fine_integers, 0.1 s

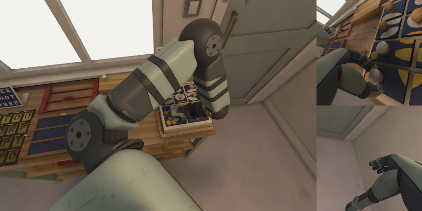R 429 -358 359, 0 0 -100, 100 0 0, 81, tips 13 -10 103, 18 89 104, 3 90 105, -11 90 102. L 377 207 106, 0 -1 -100, 37 -93 1, 41, tips 13 -12 104, 20 -66 105, 6 -66 106, -9 -34 55. Base. Head 47 58. Camera 101 49 713, 36 38 -85, 73 -69 0
42906,-35784,35864,-22203,-22196,0,8060,1252,-1034,10329,1776,8898,10428,330,8962,10528,-1056,8989,10218,37695,20688,10576,30741,5896,21,4055,1278,-1247,10445,1979,-6562,10536,556,-6562,10551,-869,-3356,5539,0,0,0,8155,10187

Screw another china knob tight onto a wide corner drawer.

42940,-35771,35858,-22209,-22205,4,8060,1251,-1032,10330,1776,8896,10428,329,8961,10529,-1056,8988,10219,37677,20729,10507,30755,5834,-4,3666,1278,-1547,10445,1979,-6262,10536,556,-6262,10551,-870,-3345,5494,3,6,-3,8143,10183
